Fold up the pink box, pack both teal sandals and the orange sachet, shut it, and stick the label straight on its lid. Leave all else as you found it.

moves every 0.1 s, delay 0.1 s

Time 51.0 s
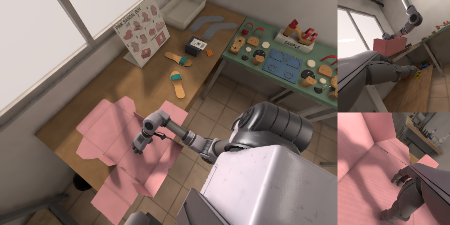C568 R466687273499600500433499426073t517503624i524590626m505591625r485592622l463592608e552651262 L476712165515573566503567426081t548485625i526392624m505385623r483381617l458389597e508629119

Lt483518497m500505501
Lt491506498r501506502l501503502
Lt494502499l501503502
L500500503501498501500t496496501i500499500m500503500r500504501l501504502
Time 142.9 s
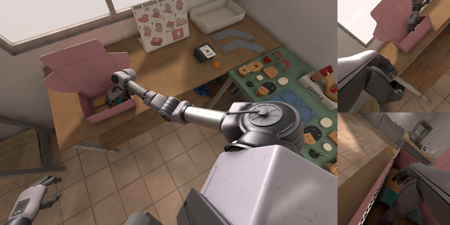C568 R418676341487599494411486456091t515492624i525598626m505598626r485599622l462594607e504624304 L387643226490599512527514405036t515479624i523427625m505427625r487427622l466427610e453637154

R499454500t500503500
R500450500
R515459503500498499500
R541477507500495497500
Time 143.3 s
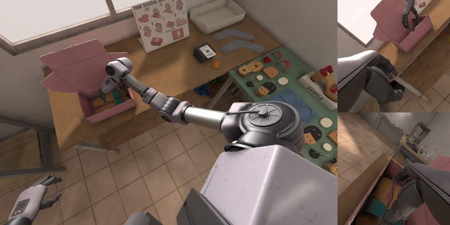C568 R420656341488599494412486455088t515495624i525598626m505598626r485599622l462594607e505624305 L387642226490599512527514405036t515479624i523427625m505427625r487427622l466427610e453637154

R562492511499493496500
R569496512499492496500
R567498512499491496500
R566500511499491497500
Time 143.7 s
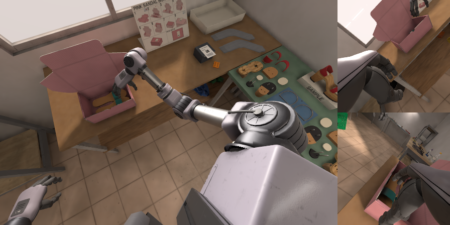C568 R447653346493600493417491446088t515495624i525598626m505598626r485599622l462594607e525632313 L387643226490599512527514405036t515479624i523427625m505427625r487427622l466427610e453637154

R568502512499492497500
R570504512500492497500
R569505512500491498500
R568507512499491498500
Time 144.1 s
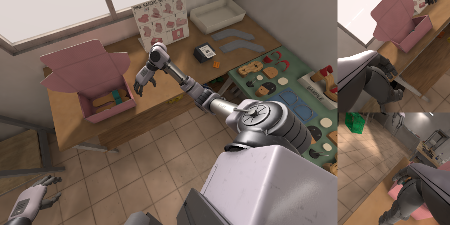C568 R476654350497600494424494436088t515495624i525598626m505598626r485599622l462594607e554631324 L387643226490599512527514405036t515479624i523427625m505427625r487427622l466427610e453637154

R569510512499492498500
R569512512499492499500
R568513512500491499500
R567514512500491499500
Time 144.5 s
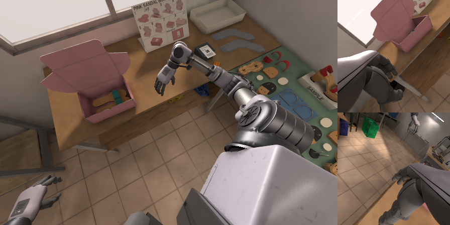C568 R506658355500600494432496426088t515495624i525598626m505598626r485599622l462594607e586614334 L387643226490599512527514405036t515479624i523427625m505427625r487427622l466427610e453637154

R564516511500492500500
R565518511500492500500
R565519511500491500500
R563521511500491500500
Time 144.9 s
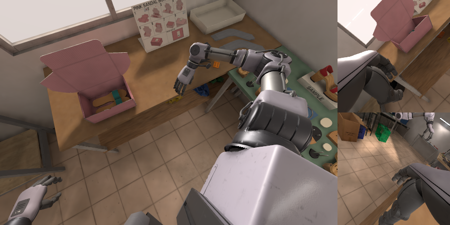C568 R534666360501600494442496418088t515495624i525598626m505598626r485599622l462594607e602587339 L387643226490599512527514405036t515479624i523427625m505427625r487427622l466427610e453637154

R562523511501491501500
R563525510501491501500
R563525510501490501500
R562527510500490501500
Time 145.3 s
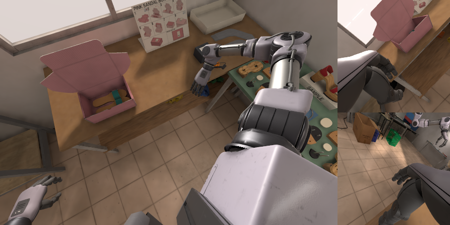C568 R561677365500600495454496411088t515495624i525598626m505598626r485599622l462594607e603578341 L387643226490599512527514405036t515479624i523427625m505427625r487427622l466427610e453637154

R561529510500490501500
R560531509500490501500
R547525506500492501500
R523514502500496500500
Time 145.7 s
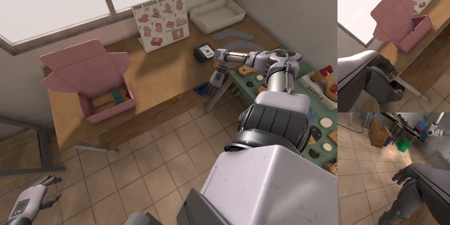C568 R585688369497600495466494406088t515495624i525598626m505598626r485599622l462594607e606594334 L387643226490599512527514405036t515479624i523427625m505427625r487427622l466427610e453637154

hold
hold
hold
hold
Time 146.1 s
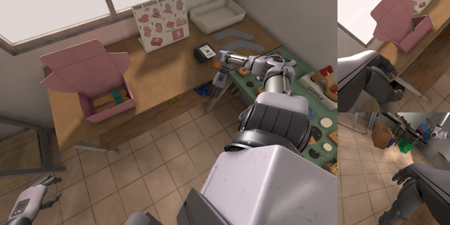C568 R587689369498600495467495406088t515495624i525598626m505598626r485599622l462594607e606595333 L387643226490599512527514405036t515479624i523427625m505427625r487427622l466427610e453637154

hold
R499500499
R499500499
hold
hold
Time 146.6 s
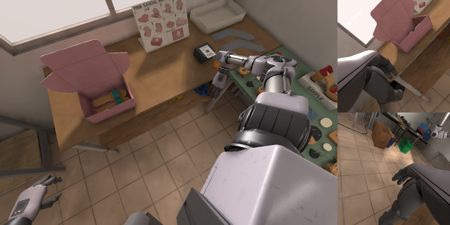C568 R586689369498600495467495406088t515495624i525598626m505598626r485599622l462594607e606595333 L387643226490599512527514405036t515479624i523427625m505427625r487427622l466427610e453637154

R500498500 L500498500
R500492500e500493500 L500492500e500492500
R500484500e499486499 L500484500e500483500
R500477500e500478500 L500477500e500478500
R500474500e501471502 L500474500e498477500
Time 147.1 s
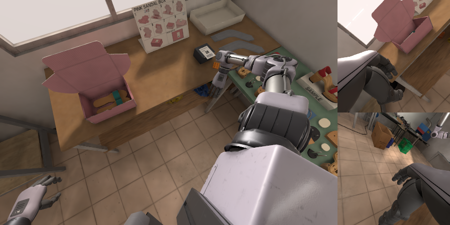C568 R586689369498600495467495406088t515495624i525598626m505598626r485599622l462594607e606593333 L387642226490599512527514405036t515479624i523427625m505427625r487427622l466427610e453636154

R500475500e501473502 L500475500e498477500
R499477500e500476501 L500477500e499478500
R500479500e500480500 L500479500e500479500
R501480500e500481499 L500480500e500479500
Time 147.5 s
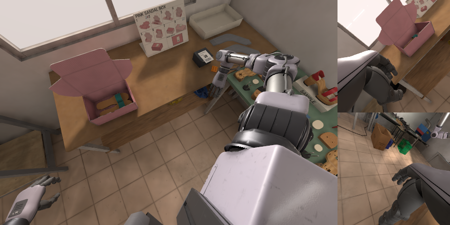C568 R586688369498600495467495406088t515495624i525598626m505598626r485599622l462594607e607593334 L387641226490599512527514405036t515479624i523427625m505427625r487427622l466427610e452636154

R500484500e499487497 L500484500e503480500
R500491500e498495497 L500492500e503487500
hold
L500500500
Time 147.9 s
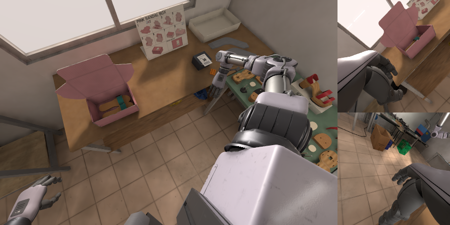C568 R586689369498600495467495406088t515495624i525598626m505598626r485599622l462594607e606596333 L387643226490599512527514405036t515479624i523427625m505427625r487427622l466427610e453637154

hold
hold
hold
B502496500
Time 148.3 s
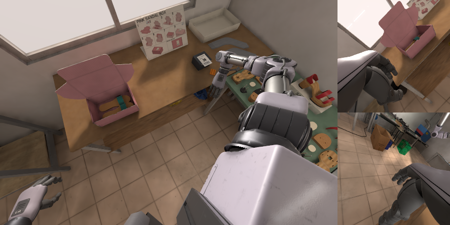C568 R586689369498600495467495406088t515495624i525598626m505598626r485599622l462594607e606595333 L387643226490599512527514405036t515479624i523427625m505427625r487427622l466427610e453637154

B506486500
B511474501
B516463501
B520454501
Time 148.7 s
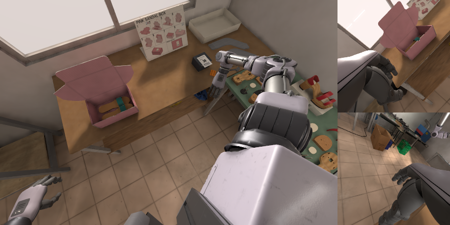C569 R586689369498600495467495406088t515495624i525598626m505598626r485599622l462594607e606595333 L387643226490599512527514405036t515479624i523427625m505427625r487427622l466427610e453637154

B523447501
B524443501
R500500500 B524442501
B524443501
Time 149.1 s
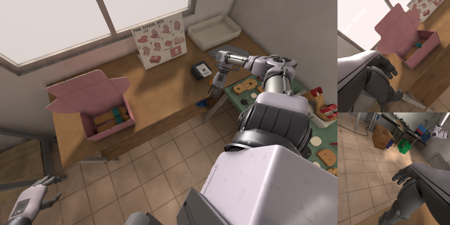C568 R586689369498600495467495406088t515495624i525598626m505598626r485599622l462594607e607595337 L387643226490599512527514405036t515479624i523427625m505427625r487427622l466427610e454637157

B522448501
B520455500
B515465500
B510476500
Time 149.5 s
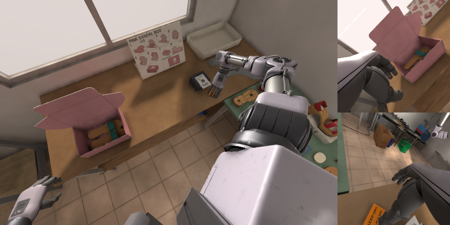C568 R586689369498600495467495406088t515495624i525598626m505598626r485599622l462594607e606595334 L387643226490599512527514405036t515479624i523427625m505427625r487427622l466427610e453637155

B505488501
hold
hold
hold
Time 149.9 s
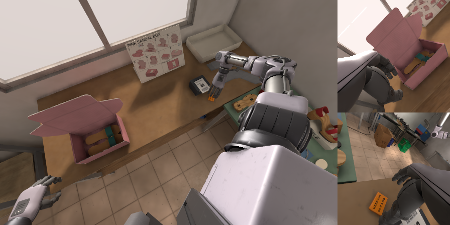C568 R586689369498600495467495406088t515495624i525598626m505598626r485599622l462594607e606595333 L387643226490599512527514405036t515479624i523427625m505427625r487427622l466427610e453637154

hold
hold
hold
R500514499500501500500t500503500i500499500m500499500r500499500l501497501
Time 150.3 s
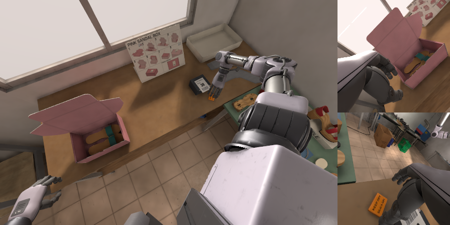C568 R586689369498600495467495406088t515495624i525598626m505598626r485599622l462594607e606595333 L387643226490599512527514405036t515479624i523427625m505427625r487427622l466427610e453637154

R500527499500502500500t500505500i500496500m500496500r500496500l501495502
R499534497500502500500t500505500l501494502
R500531498t499505500i500497500m500496500r500496500l501496501
R500531500t499505500i500497500m500495500r500496500l501495500
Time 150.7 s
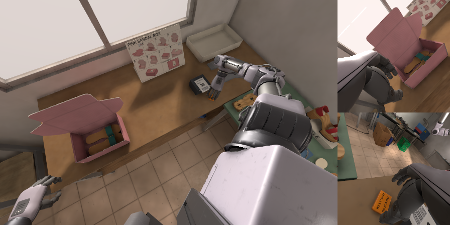C568 R586700368498600495465494407079t516500624i525594626m505594626r485595622l463587610e599611329 L387643226490599512527514405036t515479624i523427625m505427625r487427622l466427610e453637154

R499528500t500505500i500497500m500495500r500496500
R498518499t500505500i500497500m500495500r500496500l501497499
Rt500505500i500497500m500495500r500496500l501496500
Rt499505500i500497500m500495500r500496500l501495500
